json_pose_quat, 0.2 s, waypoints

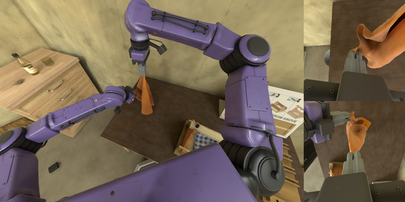R 506 -98 393, 1 0 -100, 86 -51 1, 2. L 529 -30 232, 57 -39 -72, -74 -63 -24, 2. Base. Head -17 55. Camera 119 -22 711, 55 -17 -82, -30 -95 0
{"right": {"position": [0.506, -0.098, 0.393], "rotation": [0.003, 0.869, 0.495, 0.004], "gripper": 0.002}, "left": {"position": [0.529, -0.030, 0.232], "rotation": [0.046, 0.824, -0.425, 0.371], "gripper": 0.002}, "base": [0.000, 0.000, 0.000], "head": [-0.305, 0.955]}

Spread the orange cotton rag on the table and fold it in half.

{"right": {"position": [0.464, -0.083, 0.393], "rotation": [0.000, 0.877, 0.480, 0.000], "gripper": 0.003}, "left": {"position": [0.515, -0.007, 0.258], "rotation": [0.040, 0.789, -0.523, 0.320], "gripper": 0.000}, "base": [0.000, 0.000, 0.001], "head": [-0.304, 0.955]}
